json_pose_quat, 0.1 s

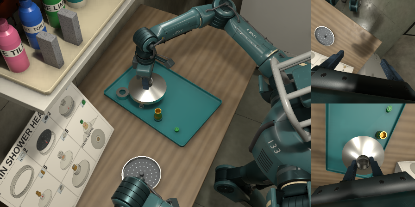R 513 -246 111, 0 0 -100, 8 100 0, 37. L 471 332 261, 0 0 -100, 0 100 0, 110. Base. Camera 382 638 1221, 7 -58 -81, -99 -10 -1
{"right": {"position": [0.513, -0.246, 0.111], "rotation": [0.001, -0.042, -0.999, 0.002], "gripper": 0.037}, "left": {"position": [0.471, 0.332, 0.261], "rotation": [0.000, 0.000, 1.000, 0.000], "gripper": 0.110}, "base": [0.000, 0.000, 0.000]}

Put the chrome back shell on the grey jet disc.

{"right": {"position": [0.513, -0.191, 0.116], "rotation": [-0.001, -0.011, -1.000, 0.001], "gripper": 0.001}}
